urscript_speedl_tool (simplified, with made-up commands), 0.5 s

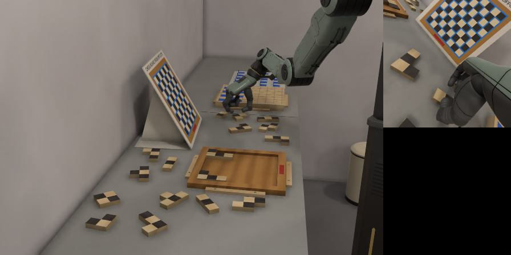R 194 628 1914, -3 100 -1, -97 -4 -26, 19, tips 22 29 128, 23 83 130, 8 53 90, -14 49 80. Base. Camera 660, 0 34 94, 100 0 0

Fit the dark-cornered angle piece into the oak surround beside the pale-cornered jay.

speedl(in_tool([0.002, -0.004, 0.019, 0.00, 0.00, 0.00]), a=5)
rq_move(212)
set_thumb([0.000, 0.000, 0.000])
set_index([0.000, 0.000, 0.000])
set_middle([0.000, 0.000, 0.000])
set_ring([0.000, 0.000, 0.000])
set_base([0.000, 0.000, 0.000])
